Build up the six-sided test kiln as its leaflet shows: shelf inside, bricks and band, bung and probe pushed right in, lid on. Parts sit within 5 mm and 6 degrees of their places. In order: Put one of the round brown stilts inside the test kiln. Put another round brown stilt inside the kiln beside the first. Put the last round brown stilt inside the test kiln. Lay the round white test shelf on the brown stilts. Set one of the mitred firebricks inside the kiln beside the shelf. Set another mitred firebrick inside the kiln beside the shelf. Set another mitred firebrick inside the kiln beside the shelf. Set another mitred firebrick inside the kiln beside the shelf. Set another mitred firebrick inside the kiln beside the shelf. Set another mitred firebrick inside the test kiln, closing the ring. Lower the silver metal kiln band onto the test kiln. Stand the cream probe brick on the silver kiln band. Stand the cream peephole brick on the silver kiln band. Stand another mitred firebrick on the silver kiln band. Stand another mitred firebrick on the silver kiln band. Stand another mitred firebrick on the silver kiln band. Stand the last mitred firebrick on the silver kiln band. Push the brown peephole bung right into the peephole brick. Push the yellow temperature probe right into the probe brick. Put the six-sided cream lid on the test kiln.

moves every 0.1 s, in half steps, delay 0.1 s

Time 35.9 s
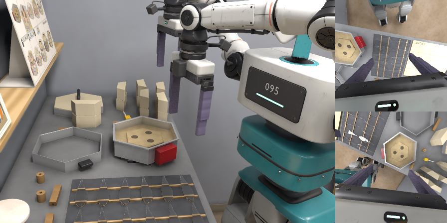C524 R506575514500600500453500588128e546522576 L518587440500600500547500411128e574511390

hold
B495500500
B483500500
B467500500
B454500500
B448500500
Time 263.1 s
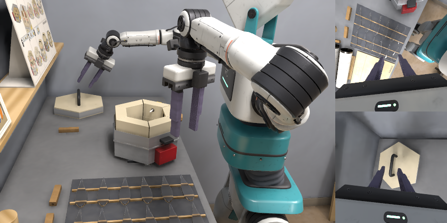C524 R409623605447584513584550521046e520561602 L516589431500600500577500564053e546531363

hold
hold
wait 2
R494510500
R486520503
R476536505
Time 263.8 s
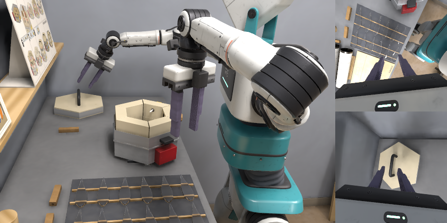C524 R408625605447584513584550521046e518563600 L517589431500600500577500564053e546531363

R469546508
R470548506
R474540506
R481530506
R488520503
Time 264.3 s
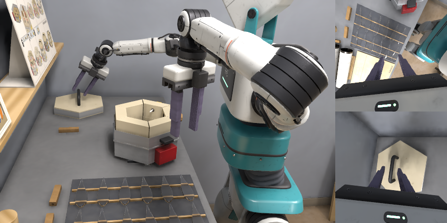C524 R401636607447584513584550521046e511570591 L516589431500600500577500564053e547531363

R494508502
R498502501
hold
R500500500502500499460
R500500500502500499460
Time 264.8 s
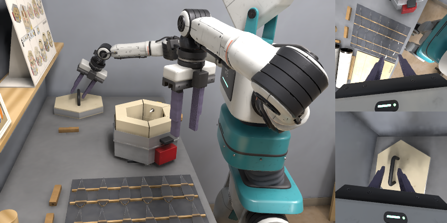C524 R400638608447584513584550522046e510571589 L516589431500600500577500564053e546531363

R500498500500500500460
hold
R500500500500500500473
hold
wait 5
R504488499
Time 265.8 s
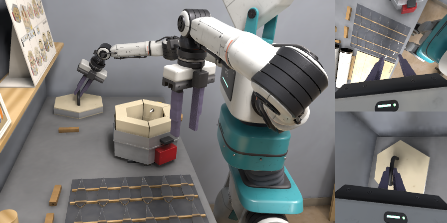C524 R400638608447584513584549522014e510571589 L516589431500600500577500564053e546531363

R512474497
R527448493
R539420489e548444554
R548400485
R553400483
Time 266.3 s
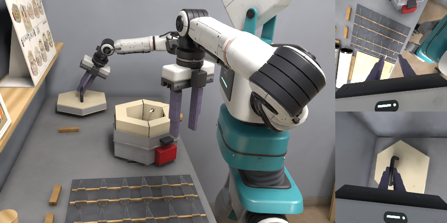C524 R407628606448584514585549522014e518561600 L516589432500600500577500564053e547532363

R553404481
R554412474
R555420465
R557426453499500503500
R559438442499502503500
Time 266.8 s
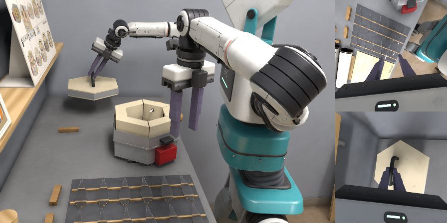C524 R422608599448585514585548521014e531553609 L516589432500600500577500564053e547532363

R559446433
R559456427
R556460426499500503500
R556464424499502503500
R557464423e506480500
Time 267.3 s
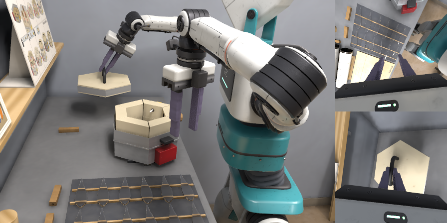C524 R438599581449585514585548519014e536550612 L516589432500600500577500564053e547532363

R557464423501500504500e503476497
R558462425e499476492
R558464425499502503500e493478488
R556464424e489472483
R557464423e485470478
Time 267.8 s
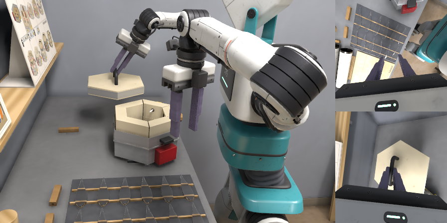C524 R454593561449585516586549517014e535543609 L516589432500600500577500564053e546531363

R557464423501500504500e482464473
R557466423e480462467
R557466423499502503500e479460463
R558466425499502503500e478456457
R556466426e478454451
